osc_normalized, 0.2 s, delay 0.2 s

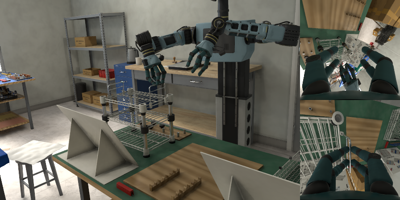R 600 -83 349, 2 34 -94, 7 94 34, 1, tips 19 -8 131, 19 9 131, -19 9 131, -19 -9 131. L 563 97 418, 55 -26 -79, 83 15 53, 54, tips 18 35 131, 19 -35 131, -19 -35 131, -19 35 131. Base. Camera 1654 733 627, -74 -62 -26, -62 78 -7

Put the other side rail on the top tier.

[-0.001, -0.003, -0.027, 0.000, 0.000, 0.000, 1.00, 0.000, 0.000, 0.000, 0.000, 0.000, 0.000, 0.000, 0.000, 0.000, 0.000, 0.000, 0.000, 0.000, 0.000, 0.000, 0.000, 0.000, 0.000, 0.04, 0.000, 0.000, 0.000, 0.000, 0.000, 0.000, 0.000, 0.000, 0.000, 0.000, 0.000, 0.000, 0.000, 0.000, 0.000]
